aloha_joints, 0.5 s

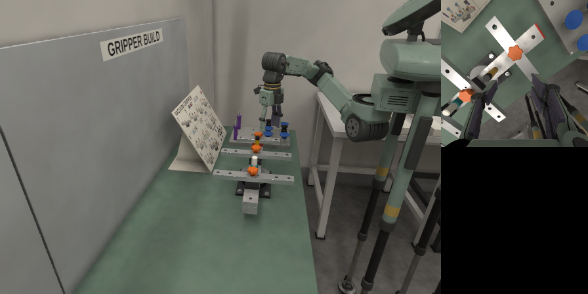R joints 59 107 -62 121 -60 103 99, 577 38 205, 0 0 -100, -50 -87 0, 66. Torso joints 612. Base. Camera 389 1102 644, 31 -84 -45, -94 -35 -1
[1.038, 1.871, -1.090, 2.112, -1.054, 1.794, 1.730, 0.55, 0.612, 0.000, 0.000, 0.000]

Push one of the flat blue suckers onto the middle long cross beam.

[1.423, 1.840, -1.135, 2.115, -1.106, 1.780, 1.358, 0.55, 0.612, 0.000, 0.000, 0.000]
